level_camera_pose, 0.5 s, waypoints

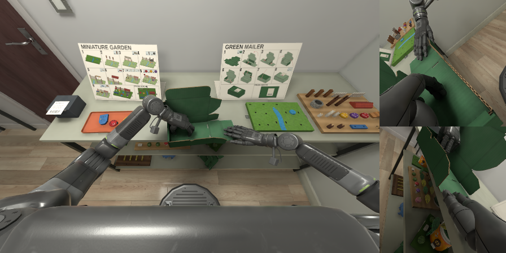R 266 616 288, -16 98 12, -81 -20 54, 31, tips 56 104 74, 26 144 96, 3 156 99, -18 145 97, -40 122 85. L -40 565 327, 1 100 0, -100 1 3, 57, tips 14 -11 124, 24 -83 125, 6 -84 125, -10 -41 64, -21 -40 58. Base. Head 0 55. Camera 1382, 0 84 55, 100 0 0
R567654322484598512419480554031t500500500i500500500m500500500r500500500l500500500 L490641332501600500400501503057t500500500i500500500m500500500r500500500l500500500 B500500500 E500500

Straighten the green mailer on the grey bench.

R565656313488599511424484563016t501500500i503494506m504486514r502494507l500500501 L489642333500600500401500513061t501502500i500498500m500499501r500500501l500500501
